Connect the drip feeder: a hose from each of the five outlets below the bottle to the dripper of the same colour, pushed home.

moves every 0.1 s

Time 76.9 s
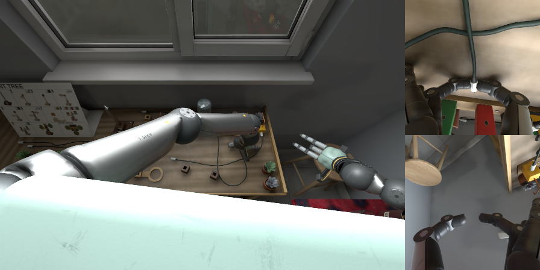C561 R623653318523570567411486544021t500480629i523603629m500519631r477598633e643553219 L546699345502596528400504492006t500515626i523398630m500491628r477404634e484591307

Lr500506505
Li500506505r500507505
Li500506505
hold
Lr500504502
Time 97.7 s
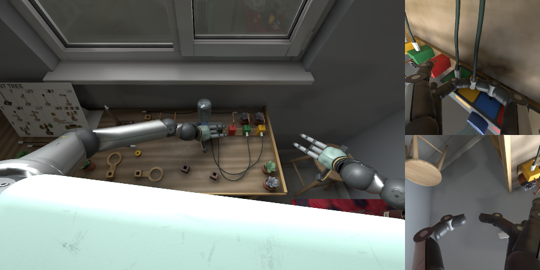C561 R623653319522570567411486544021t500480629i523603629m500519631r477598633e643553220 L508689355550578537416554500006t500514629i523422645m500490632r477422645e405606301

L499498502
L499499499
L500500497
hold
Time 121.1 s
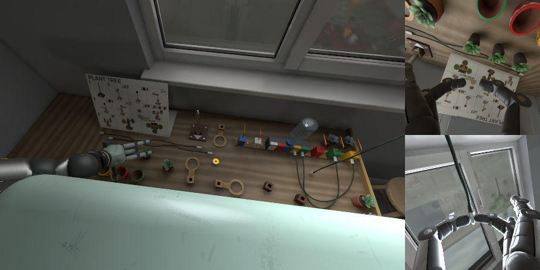C561 R638551311462514591410474466006t500487628i523577645m500510631r477577646e627580191 L417654317507581558401514492021t500521629i523397629m500481631r477397629e354546255

R499510499
R499504499
Ri500501500r500501499
hold
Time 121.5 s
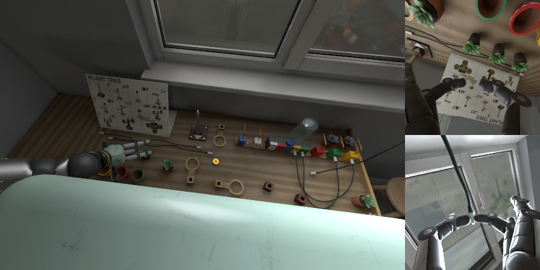C561 R638554311462514591410474466006t500487628i523577645m500510631r477577646e627581190 L417654317507581558401514492021t500521629i523397629m500481631r477397629e354546255

hold
hold
hold
hold
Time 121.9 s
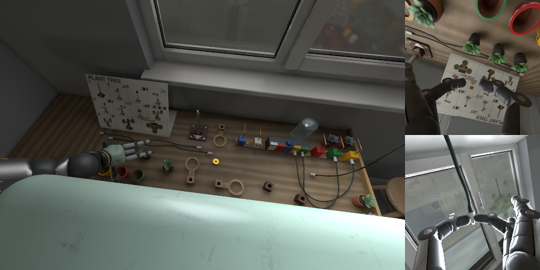C561 R638554311462514591410474466006t500487628i523578645m500510631r477578645e627581190 L417654317507581558401514492021t500521629i523397629m500481631r477397629e354546255

hold
hold
R496504497497500501500
R492509495495499502500
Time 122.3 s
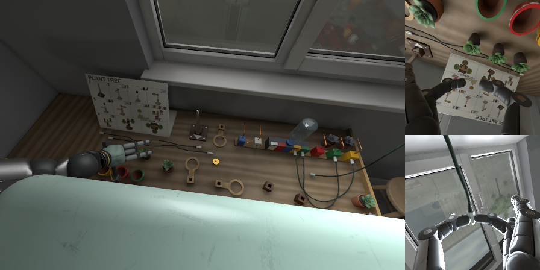C561 R638555310461515591410473466006t500487628i523578645m500510631r477578645e626581189 L417654317507581558401514492021t500521629i523397629m500481631r477397629e353546255

R487515493492497503500
R482520491489496503500
R478524489486495504500
R475528488485495505500e501494497
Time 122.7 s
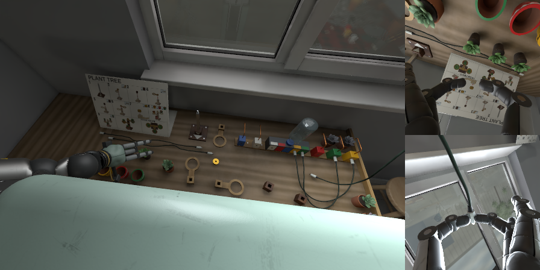C561 R632562308457525587412466466006t500487628i523578645m500510631r477578645e626578187 L417654317507581558401514492021t500521629i523397629m500481631r477397629e354546255

R474530488484494505500e502494499
R474531488484493505500r500499500e504489499
R474531489484492504500t500510494m500483489e505479496
R472533488483492503500i500499500e507477498
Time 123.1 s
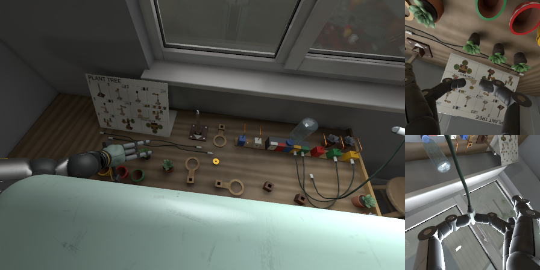C561 R621576303447541574419451468006t500487628i523578645m500510631r477578645e627573186 L417654317507581558401514492021t500521629i523397629m500481631r477397629e354546255

R471533489484492502500t500509495m500486492e508480502
R471534489484491502500e509477504
R470535489484491501500e511477508
R469536490484491500500e512483514
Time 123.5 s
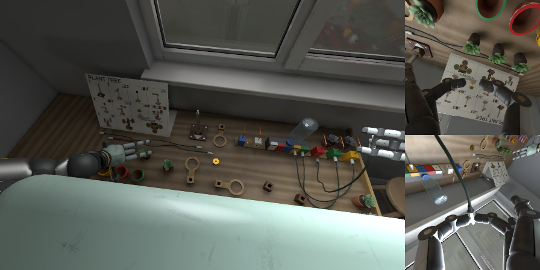C561 R606594297436556552425440472006t500487628i523577645m500510631r477577645e631564187 L417654317507581558401514492021t500521629i523397629m500481631r477397629e354546255

R468537491484491498500t500510494i500501500m500484490e513488520
R468538491484491497500t500511493m500481488
R468538492484492496500t500510494i500500501m500484490
R467538492485492495500t500511493i500499500m500481488
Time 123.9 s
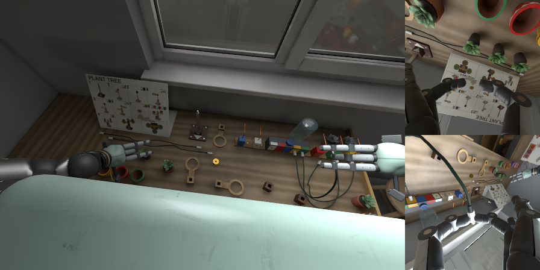C561 R594609294433567531426437476005t500487628i523578645m500510631r477577645e637559197 L417654317507581558401514492021t500521629i523397629m500481631r477397629e354547255

R467538493485492495500t500513491m500479485
R467539494485493494500t500515489m500476482
R468540498487494494500t500517488i500501500m500474479
R468540501489495494500t500518487m500471477
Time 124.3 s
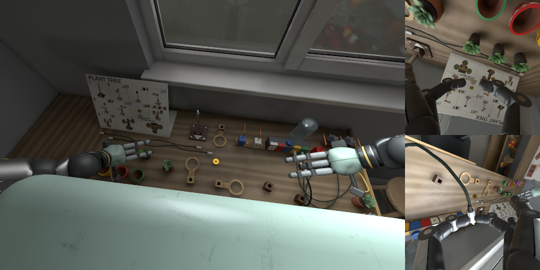C561 R579627291437577507423439482005t500487628i523576645m500510631r477577645e643553217 L417654317507581558401514492021t500521629i523397629m500481631r477397629e354547255

R469541504491496493500i500501500
R471541508493497492500
R473541513496499492500e494500565
R475540517499501492500e489504562
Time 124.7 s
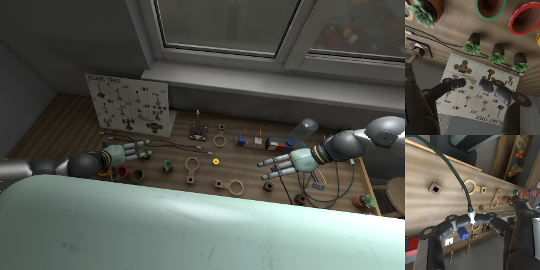C561 R565648294446584493417446486005t500487628i523578645m500510631r477577645e643551246 L417654317507581558401514492021t500521629i523397629m500481631r477397629e354546254

R477540521503502491500e485508556
R480539524506503491500
R483537527508503491500
R484537530510503490500
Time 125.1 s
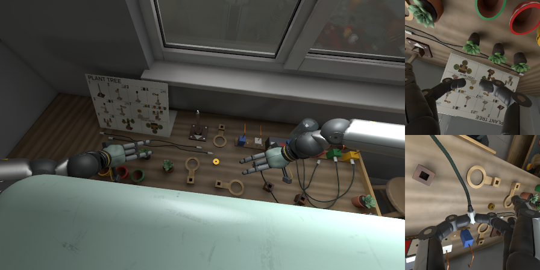C561 R556665305458591499410458486005t500487628i523578645m500510631r477577645e636556268 L417654317507581558401514492021t500521629i523397629m500481631r477397629e354546254

R484537531512503490500
R484537531512503490500
R487536530510502489500e469522536
R489536529508501488500e464521537
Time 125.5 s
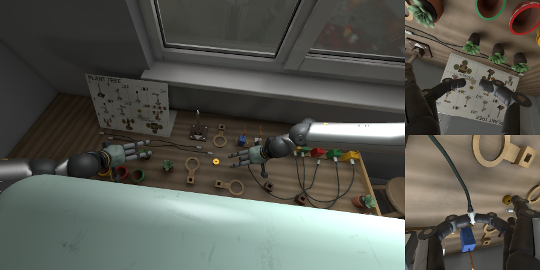C561 R549682318473595514404475485005t500487628i523578645m500510631r477577645e624566284 L417654317507581558401514492021t500521629i523397629m500481631r477397629e354546254

R492532525505500488500
R496526518502500489500
R499518512500500491500
R500511507499500494500
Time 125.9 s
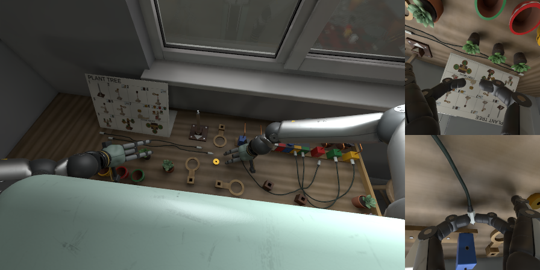C561 R547694327488598518402491484005t500487628i523578645m500510631r477577645e610574295 L417654317507581558401514492021t500521629i523397629m500481631r477397629e354546254

R500505503t500517488i500499500m500473479
Rt500514490i500498501m500478484r500499501
R501501500t500515490m500476483
Rt500516488i500498501m500474480
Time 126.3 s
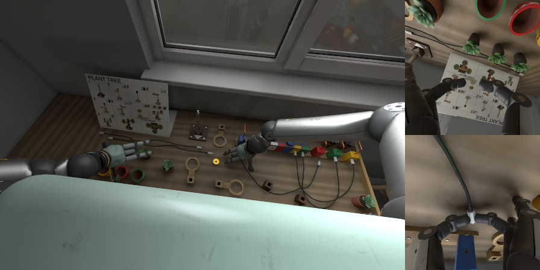C561 R547696328490598517402492484005t500487628i523579644m500510631r477577646e608575297 L417654317507581558401514492021t500521629i523397629m500481631r477397629e354546254

R501499499500500500500t500518486i500498501m500472477r500501500
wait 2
R500500499
Rt500515489m500475481
Rt500507496i500499500m500488494
